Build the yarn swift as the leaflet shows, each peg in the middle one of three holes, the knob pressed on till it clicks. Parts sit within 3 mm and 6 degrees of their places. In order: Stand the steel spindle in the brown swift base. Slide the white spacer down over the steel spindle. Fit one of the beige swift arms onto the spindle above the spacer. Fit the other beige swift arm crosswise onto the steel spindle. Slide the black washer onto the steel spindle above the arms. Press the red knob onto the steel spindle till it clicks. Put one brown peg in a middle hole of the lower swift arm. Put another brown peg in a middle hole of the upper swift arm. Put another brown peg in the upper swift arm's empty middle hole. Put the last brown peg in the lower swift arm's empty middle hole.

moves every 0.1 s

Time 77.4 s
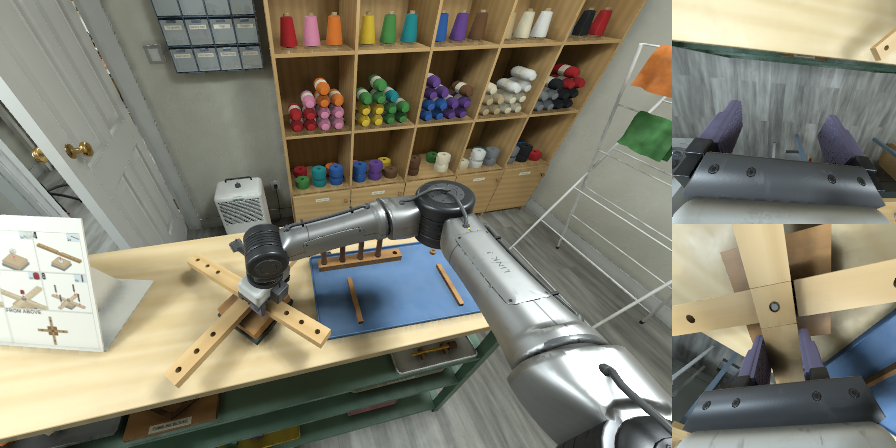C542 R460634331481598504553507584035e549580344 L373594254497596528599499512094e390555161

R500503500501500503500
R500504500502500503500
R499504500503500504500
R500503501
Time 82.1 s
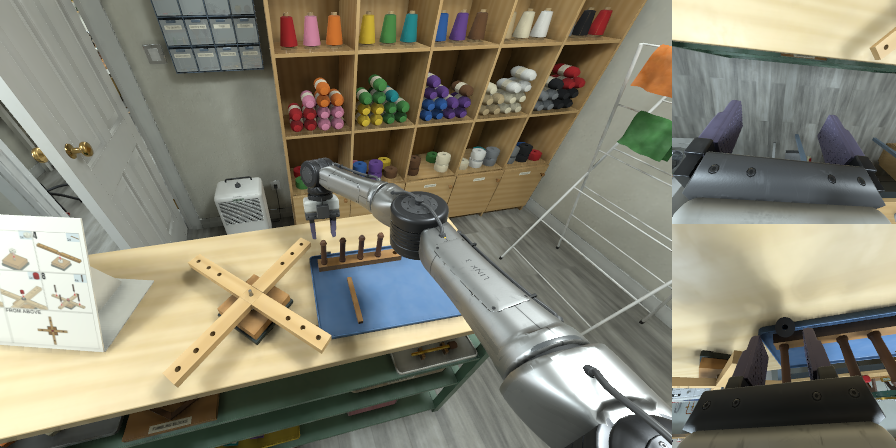C542 R491639389506593463599500517045e538585342 L373594254497596528599499512094e390555161

R500500500
hold
hold
R500501499
R500503498
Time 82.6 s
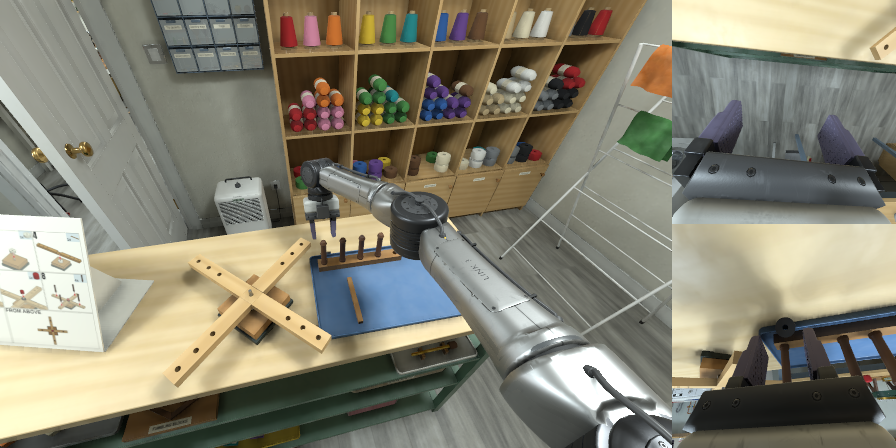C542 R491639388506593463599500517045e538585342 L373594254497596528599499512094e390555161

R501505498501500500500
R501505498
R500505497
R500505497501499500500
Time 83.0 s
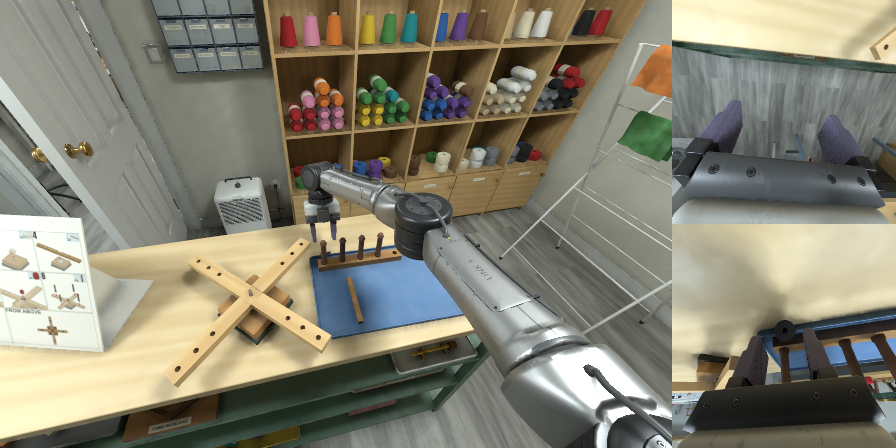C542 R491641387506593464599500517045e540586342 L373594254497596528599499512094e390555161

R501505498
R501505498
R500505498500500501500
R500505498
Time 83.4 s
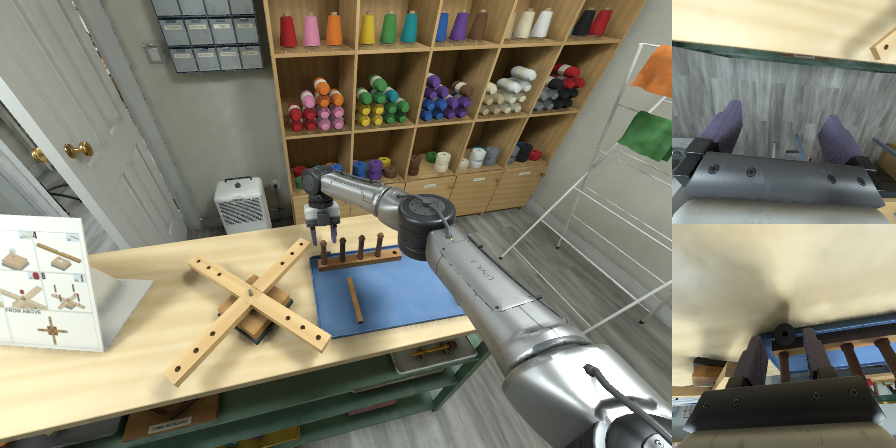C542 R491643386506593465598500518045e542587342 L373594254497596528599499512094e390555161

R500505498501500500500
R500505498
R501505498
R501505498
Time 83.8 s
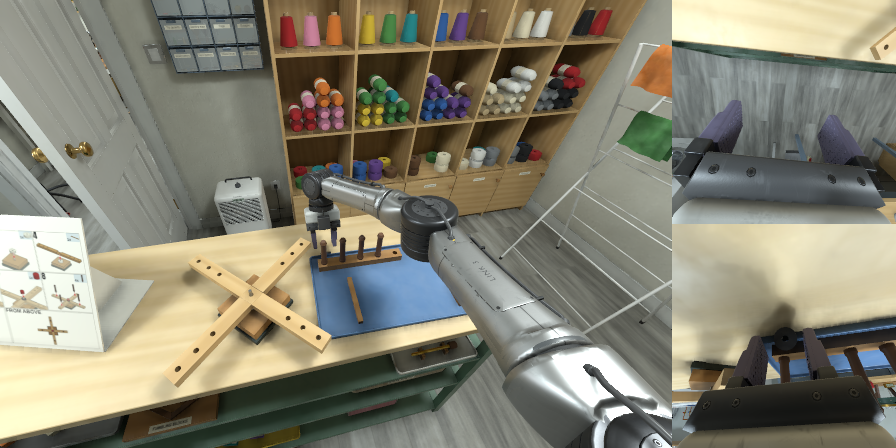C542 R491645385506594466598500518045e544588343 L373594254497596528599499512094e390555161

R500505498
R500505498
R500505498
R501506498
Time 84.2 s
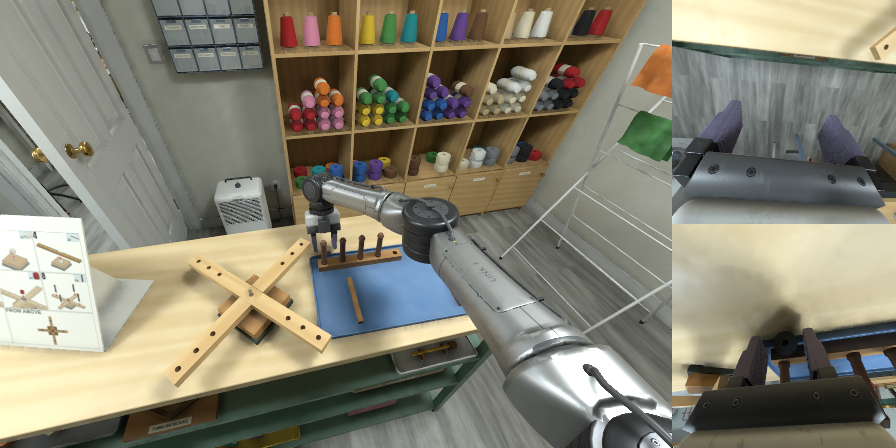C542 R492648385506594466598500518045e544589343 L373594254497596528599499512094e390555161

R501506498
R500505498
R500504498
R500503499
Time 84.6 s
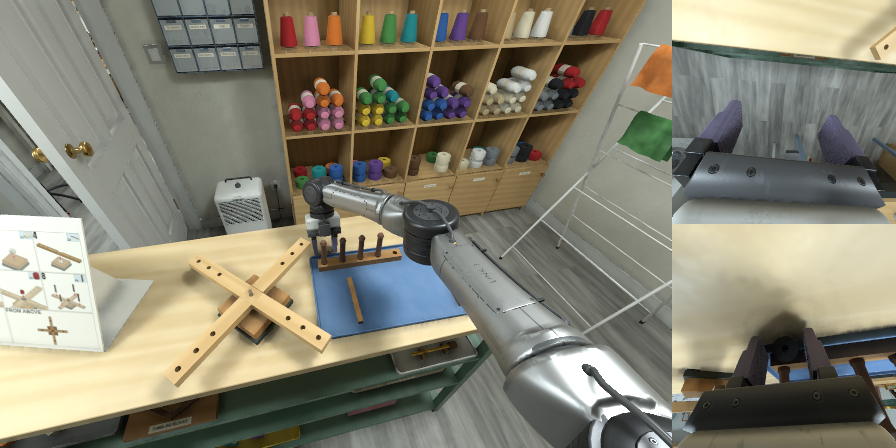C542 R492650384506594466598500518045e545590343 L373594254497596528599499512094e390555161

hold
hold
R500500500501500500460
R500501499501500500460
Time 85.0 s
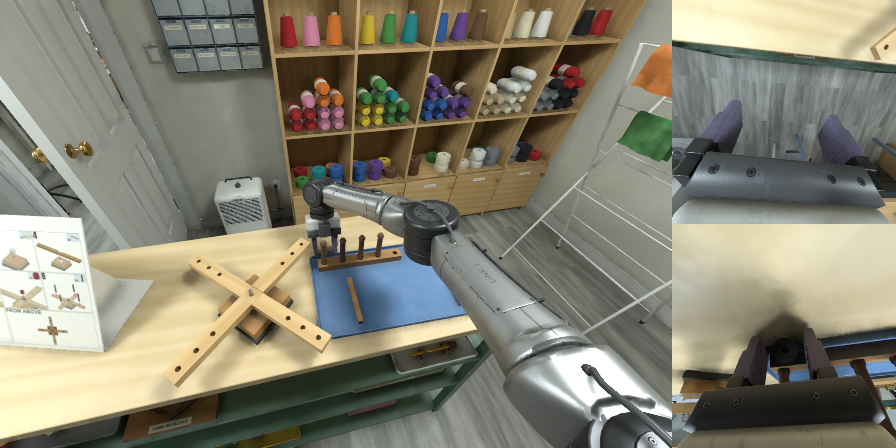C542 R492650384506594466598500518045e545590343 L373594254497596528599499512094e390555161

R500501500500500500460
hold
R500500500500500500462
hold
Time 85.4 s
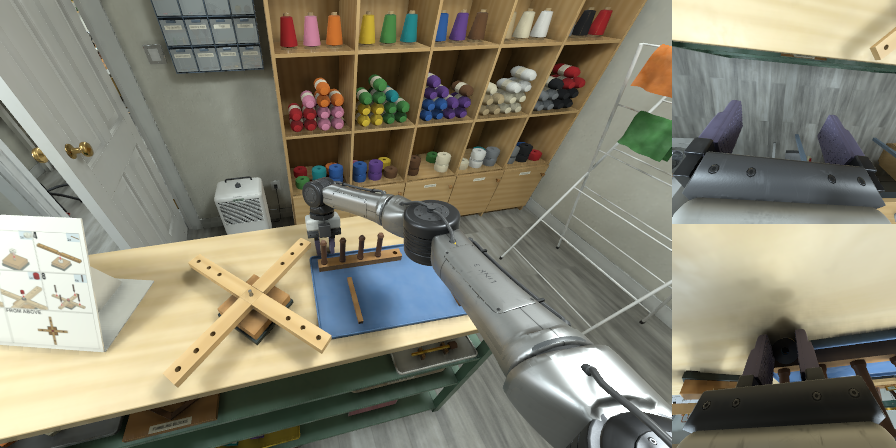C542 R492650384506594466598500518029e545590343 L373594254497596528599499512094e390555161

hold
hold
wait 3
R500490499
R500478499e506487503
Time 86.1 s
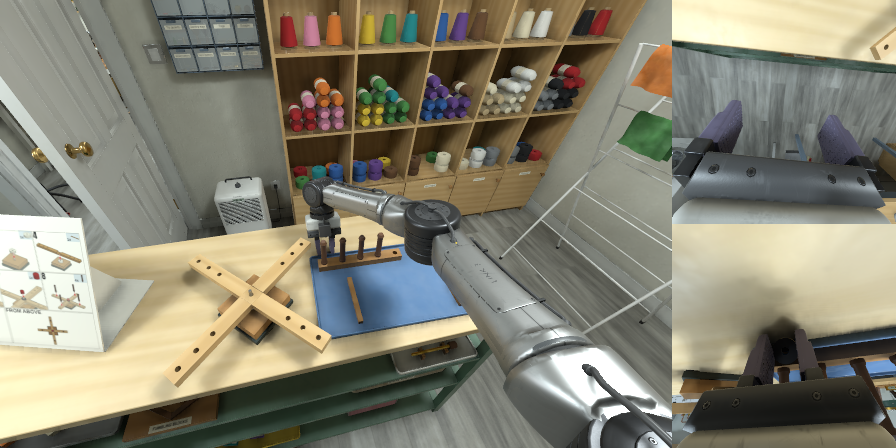C542 R492650384506594466598500518028e546590343 L373594254497596528599499512094e390555161

R500468501e507481503
R500463500501499501500e508480505
R495458494505496503500
R490457488510493505500
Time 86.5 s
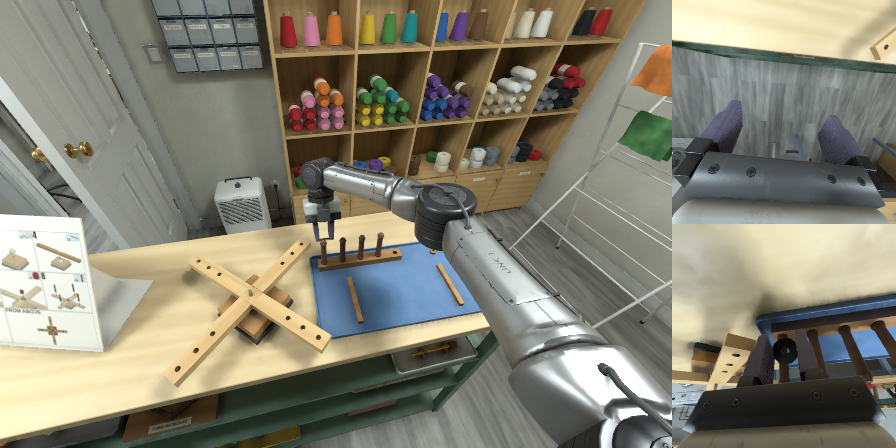C542 R491633383505595470598501520028e551580344 L373594254497596528599499512094e390555161

R483462480514491507500
R478469473516490508500
R473478467517489509500
R470485464517488510500e508491500
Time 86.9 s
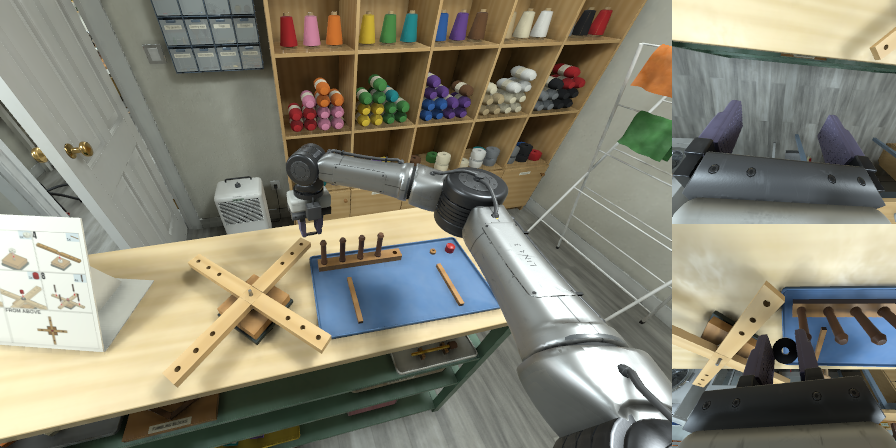C542 R482619372496600494593506536028e560574345 L373594254498596528599499512094e390555161

R469492462518488510500e502491500
R469496462519488510500
R469501461518488510500
R469504461517488509500
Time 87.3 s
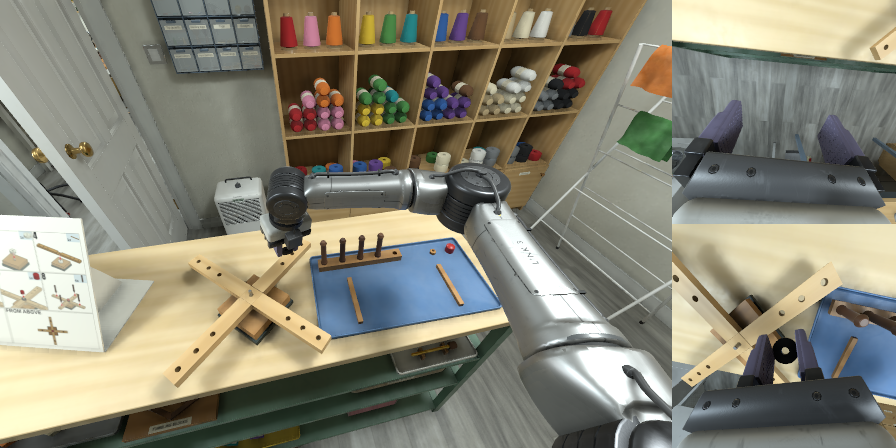C542 R468617355480596520584506554028e559572345 L373594254497596528599499512094e390555161

R469508461516489508500
R470511463515490508500
R475513468512492506500
R481514475509494505500
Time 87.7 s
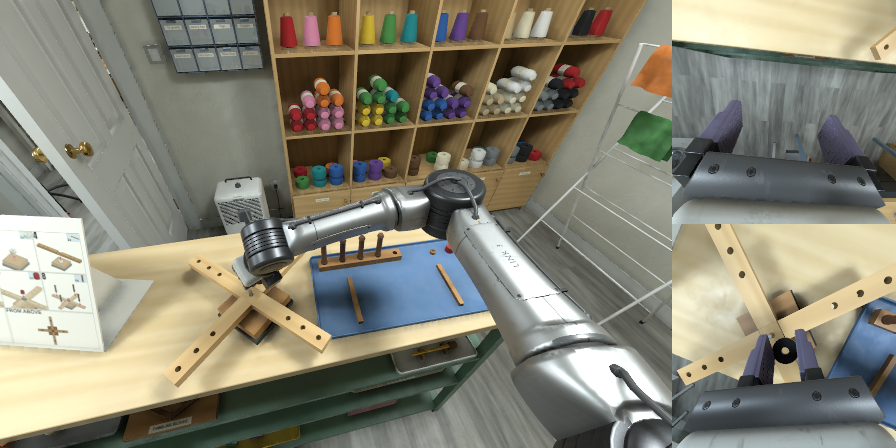C542 R456620340467587536575502566028e550575344 L373594254497596528599499512094e390555161

R489515486505496503500
R496513495
R500510500
R501507501
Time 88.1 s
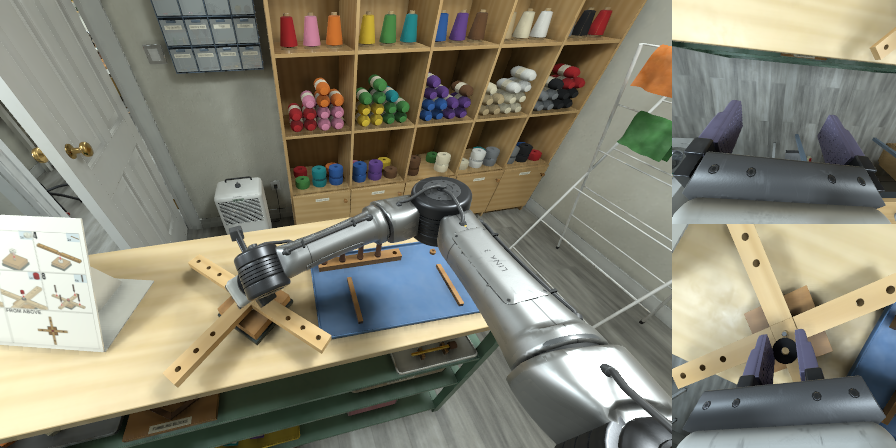C542 R452627335462584539572500569028e546579344 L373594254497596528599499512094e390555161

hold
R500501500
hold
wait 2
R499500501
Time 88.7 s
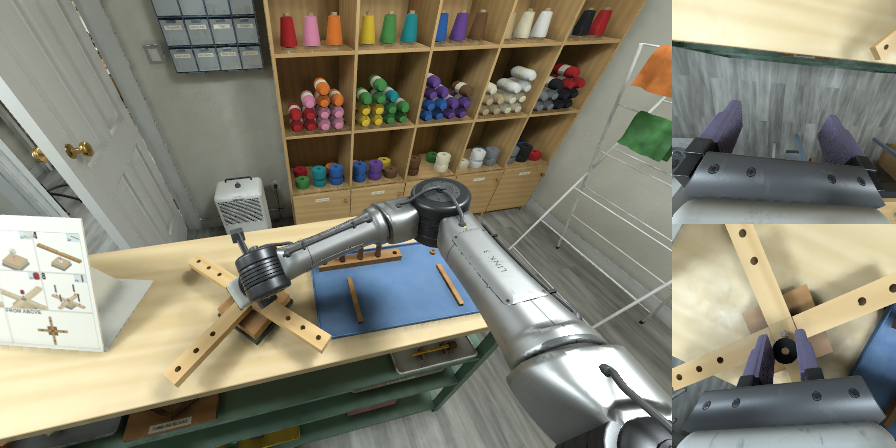C542 R452628335462584539572500569028e546579344 L373594254497596528599499512094e390555161

R497500503
R496500504
R496501504
R496501504
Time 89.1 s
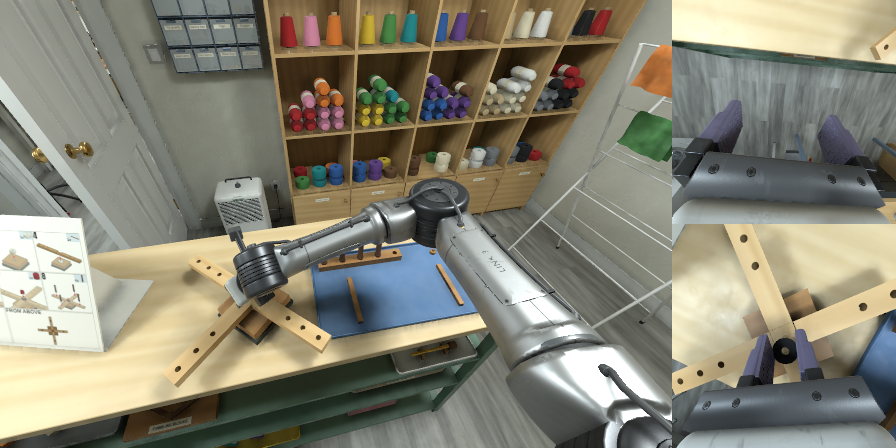C542 R451628337462584539572500569028e546579344 L373594254497596528599499512094e390555161

R496500504e495496499
R496500504
R496500504
R497501502
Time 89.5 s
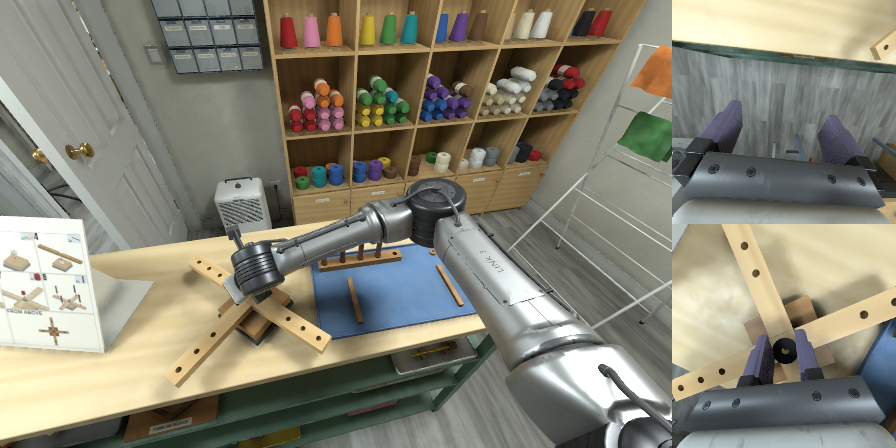C542 R449629338462584539572500569028e544579344 L373595254497596528599499512094e390555161

R498501501
R499502500
R500503500
R501504500
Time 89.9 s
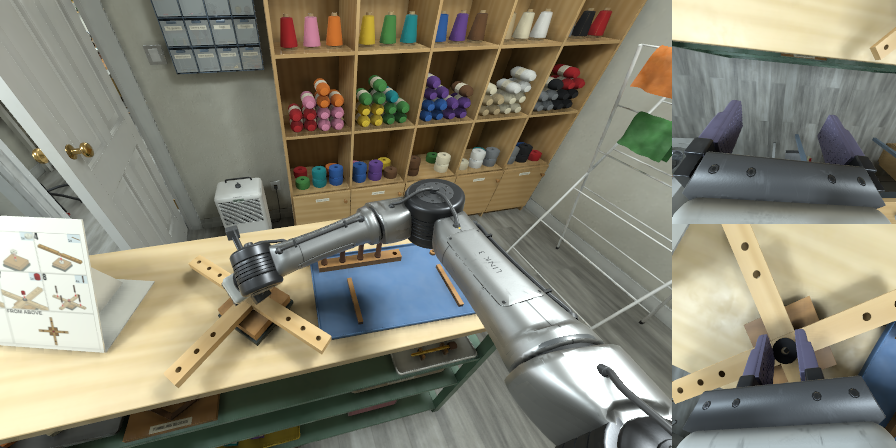C542 R449630339462584539572500569028e544579343 L373595254497596528599499512094e390555161

R501504500
R500504500
R500505500
R500505500
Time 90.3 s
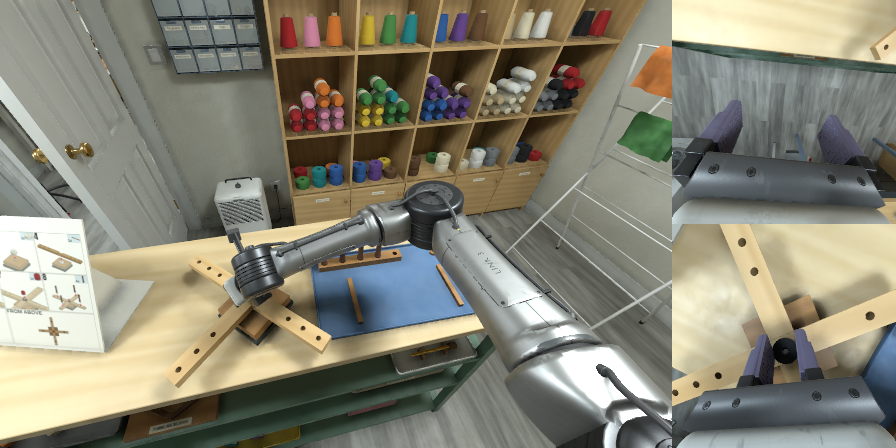C542 R449631339462584539572500569028e544580343 L373595254497596528599499512094e390555161

R500505500
R500504500
R500503500
R500502500
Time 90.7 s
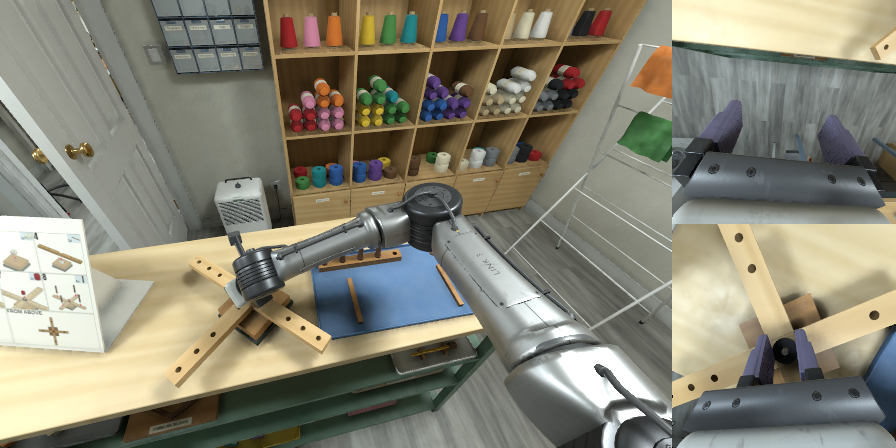C542 R449633339462584539572500569028e544581343 L373595254497596528599499512094e390555161

hold
hold
R500500500500500500514
hold
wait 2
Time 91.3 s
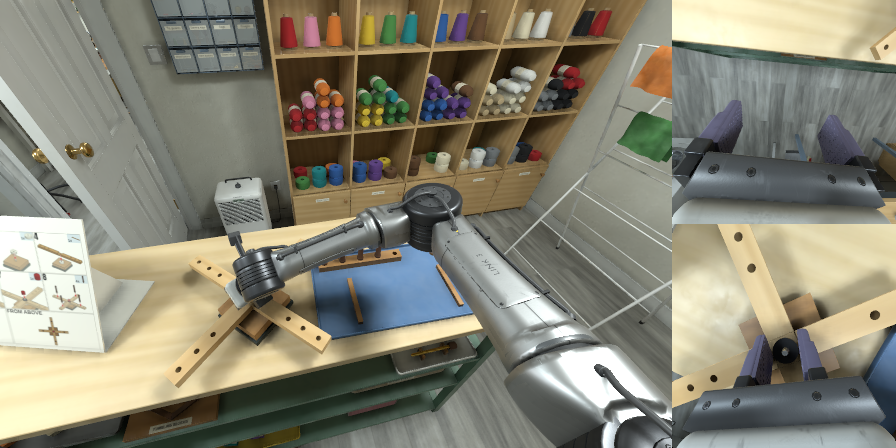C542 R449633339462584539572500569033e544581343 L373595254497596528599499512094e390555161

hold
hold
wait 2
R501490500500500500489
R504481501500501500500
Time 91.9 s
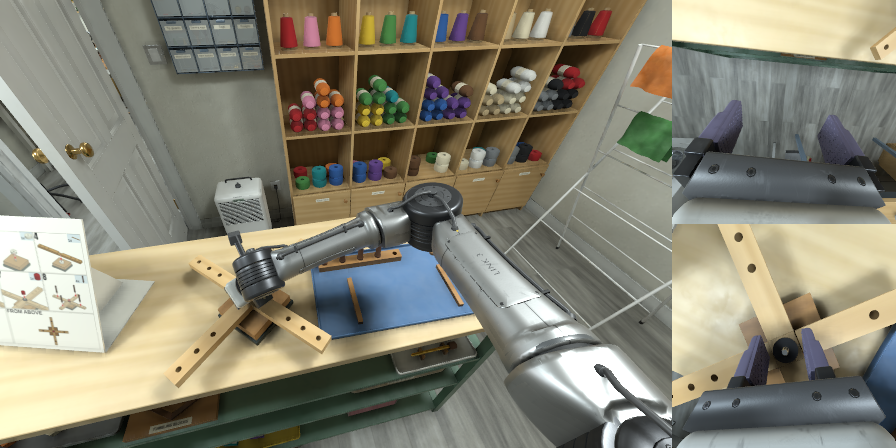C542 R449632339462584539572500569042e544581343 L373595254497596528599499512094e390555161

R516481506500502500500
R530486510499503499500
R542490514498505499500
R548492516498506499500
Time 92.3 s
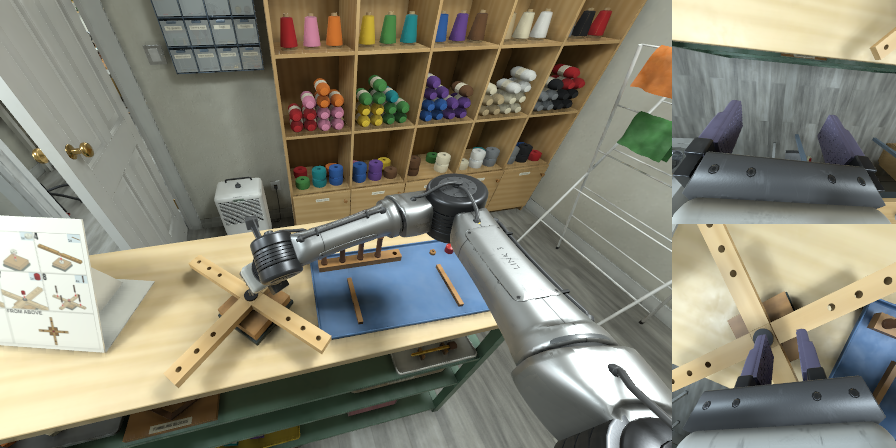C542 R461625343465585540576500566031e556577345 L373595254497596528599499512094e390555161

R550494516497507499500
R550495516497508499500
R550496517497508499500
R550497516497508498500
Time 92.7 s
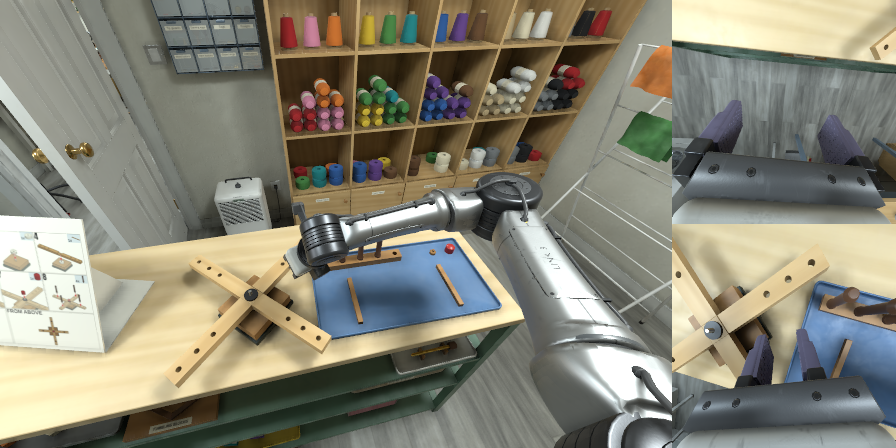C542 R483623350470587540582502557031e577576344 L373595254497596528599499512094e390555161

R550499516497509498500
R550500516497509499500
R551501517497509499500
R551502517496510498500
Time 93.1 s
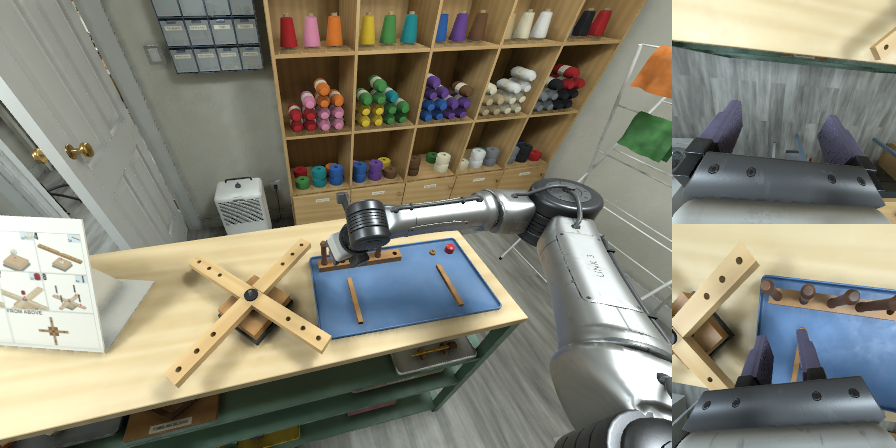C542 R506622357477589539589503545031e598576338 L373595254498596528599499512094e390555161

R550503516496510498500
R550504516497509498500
R550506516497509498500
R550507516497510499500
